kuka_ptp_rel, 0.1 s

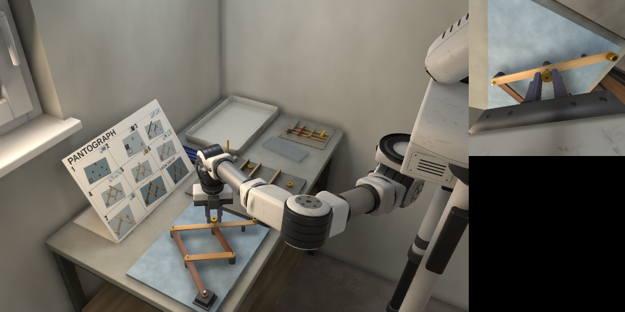R joints -73 103 97 108 79 80 -157, 691 166 76, -1 0 -100, -82 -57 0, 21. Torso joints 601. Camera 227 890 928, 39 -71 -59, -87 -48 1

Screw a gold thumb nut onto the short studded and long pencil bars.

PTP_REL {A1 0.03, A2 -0.11, A3 0.16, A4 0.00, A5 0.15, A6 -0.12, A7 -0.03}
GRIP(13.1)
